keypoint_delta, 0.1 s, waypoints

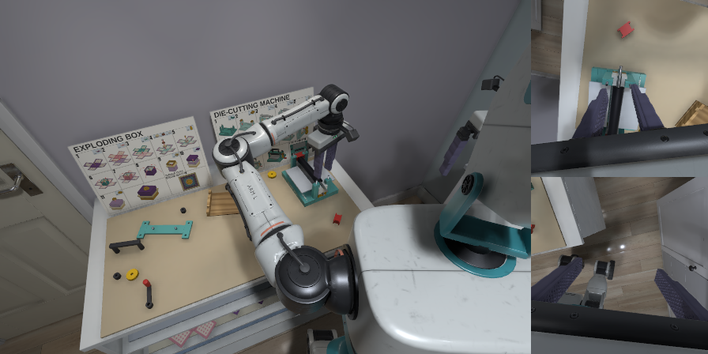R 510 527 499, 0 100 0, 100 0 -1, 128. L 152 635 621, -1 100 0, -76 -1 -65, 41. Base. Camera 784, -4 73 69, 100 6 0

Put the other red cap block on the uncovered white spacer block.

R501501499497498500497502500 L504503490497499505504499496 B500500500
